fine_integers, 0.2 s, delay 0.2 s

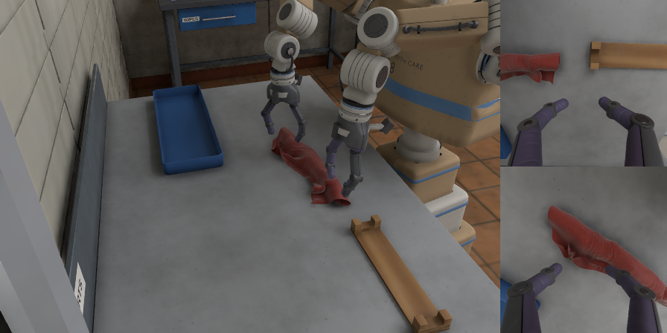R 422 -76 69, -1 3 -100, -47 88 4, 66, tips 0 -42 146, 0 42 147. L 469 234 126, 14 -2 -99, 15 99 0, 46, tips 0 32 146, 0 -31 146. Base. Camera 941 842 679, -34 -75 -56, -90 43 -4
42163,-7627,6920,7574,-30429,-586,6648,0,-4153,14628,0,4155,14696,46878,23391,12576,2283,29930,-162,4630,0,3158,14590,0,-3133,14623,0,0,0

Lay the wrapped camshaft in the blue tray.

41102,-4676,7151,12369,-29127,-723,6611,0,-4137,14628,0,4176,14696,46883,23368,12547,2283,29936,-158,4613,0,3155,14594,0,-3154,14623,1,4,-1
